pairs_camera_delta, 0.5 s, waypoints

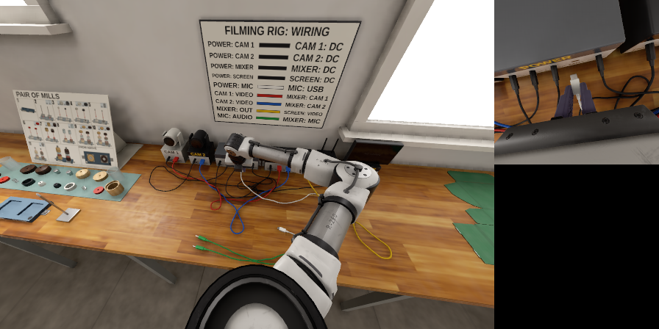R -26 22 781, 6 41 91, 99 7 -10, 15. Base. Camera 1464, 0 -72 -70

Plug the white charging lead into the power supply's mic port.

position x=+10 y=-11 z=+14 rotation rx=-0.1 ry=-0.5 rz=+0.4 grip=-15
